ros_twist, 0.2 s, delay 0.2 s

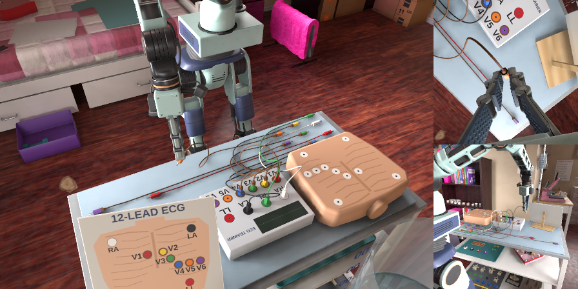R 538 -356 227, 24 0 -97, 92 -33 23, 13. Base. Camera 1157 -542 860, -65 31 -69, 43 90 0

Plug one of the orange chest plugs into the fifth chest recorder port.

twist: {linear: {x: 0.077, y: 0.086, z: -0.051}, angular: {x: 0.69, y: -0.04, z: -0.12}}
gripper: {position: 0.000}
cmd_vel: {linear: {x: 0.000, y: 0.000}, angular: {z: 0.00}}
